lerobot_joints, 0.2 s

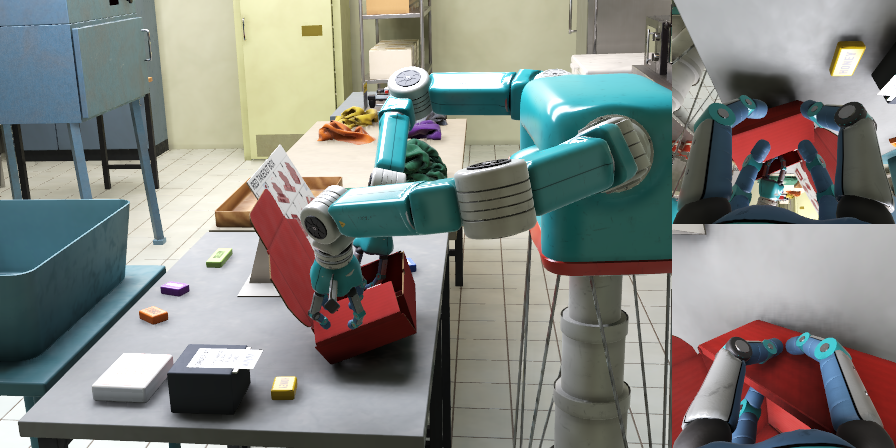R joints 88 38 -104 105 69 -58 -42, 449 -121 67, 24 1 -97, -69 70 -17, 10, tips 0 -11 122, 12 0 122, 0 12 122, -12 0 122. L joints 68 71 -74 99 110 -62 -101, 467 272 158, 1 -42 -91, 70 65 -29, 45, tips 0 29 123, 29 0 123, 0 -29 123, -29 0 123. Torso joints 484. Base. Camera 333 1661 714, 9 -96 -28, -100 -8 -4
{"right_j1.pos": 88.2, "right_j2.pos": 38.2, "right_j3.pos": -104.3, "right_j4.pos": 105.0, "right_j5.pos": 68.7, "right_j6.pos": -58.3, "right_j7.pos": -42.3, "right_grip.pos": 8, "right_thumb_x.pos": 0.0, "right_thumb_y.pos": -10.7, "right_thumb_z.pos": 121.9, "right_index_x.pos": 11.7, "right_index_y.pos": 0.0, "right_index_z.pos": 122.2, "right_middle_x.pos": 0.0, "right_middle_y.pos": 12.4, "right_middle_z.pos": 122.2, "right_ring_x.pos": -12.4, "right_ring_y.pos": 0.0, "right_ring_z.pos": 122.5, "left_j1.pos": 67.9, "left_j2.pos": 71.5, "left_j3.pos": -73.9, "left_j4.pos": 98.7, "left_j5.pos": 110.0, "left_j6.pos": -61.9, "left_j7.pos": -100.6, "left_grip.pos": 35, "left_thumb_x.pos": 0.0, "left_thumb_y.pos": 29.3, "left_thumb_z.pos": 123.3, "left_index_x.pos": 29.3, "left_index_y.pos": 0.0, "left_index_z.pos": 123.0, "left_middle_x.pos": 0.0, "left_middle_y.pos": -28.7, "left_middle_z.pos": 122.8, "left_ring_x.pos": -29.3, "left_ring_y.pos": 0.0, "left_ring_z.pos": 123.1, "t1.pos": 484.2, "forward.pos": 0.0, "left.pos": 0.0, "turn_left.pos": 0.0}

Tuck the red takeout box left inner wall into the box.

{"right_j1.pos": 87.1, "right_j2.pos": 37.2, "right_j3.pos": -106.5, "right_j4.pos": 107.2, "right_j5.pos": 55.3, "right_j6.pos": -58.9, "right_j7.pos": -32.2, "right_grip.pos": 0, "right_thumb_x.pos": 0.0, "right_thumb_y.pos": 16.3, "right_thumb_z.pos": 100.8, "right_index_x.pos": -25.3, "right_index_y.pos": 0.0, "right_index_z.pos": 86.2, "right_middle_x.pos": 0.0, "right_middle_y.pos": -24.9, "right_middle_z.pos": 86.7, "right_ring_x.pos": 25.6, "right_ring_y.pos": 0.0, "right_ring_z.pos": 85.0, "left_j1.pos": 67.9, "left_j2.pos": 71.5, "left_j3.pos": -73.9, "left_j4.pos": 98.7, "left_j5.pos": 110.0, "left_j6.pos": -61.9, "left_j7.pos": -100.6, "left_grip.pos": 36, "left_thumb_x.pos": 0.0, "left_thumb_y.pos": 29.5, "left_thumb_z.pos": 123.4, "left_index_x.pos": 29.7, "left_index_y.pos": 0.0, "left_index_z.pos": 123.1, "left_middle_x.pos": 0.0, "left_middle_y.pos": -29.0, "left_middle_z.pos": 122.9, "left_ring_x.pos": -29.7, "left_ring_y.pos": 0.0, "left_ring_z.pos": 123.2, "t1.pos": 484.3, "forward.pos": 0.1, "left.pos": 0.0, "turn_left.pos": 0.0}
